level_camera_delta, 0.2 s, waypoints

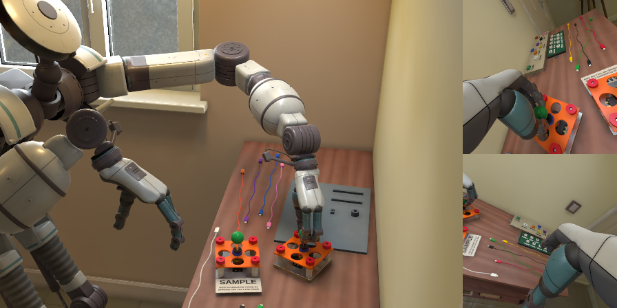R -170 741 1109, 0 100 0, 92 0 -40, 119, tips 21 -14 152, 30 130 154, 6 130 155. L 209 949 1418, 1 100 -1, -27 1 96, 26, tips 22 -36 153, 34 -82 155, 9 -81 154. Base. Camera 1059, 0 45 89, 100 -1 0

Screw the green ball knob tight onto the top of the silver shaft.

R500499500 L501499499500532500485t501488497i499507498m500504498 B500500500
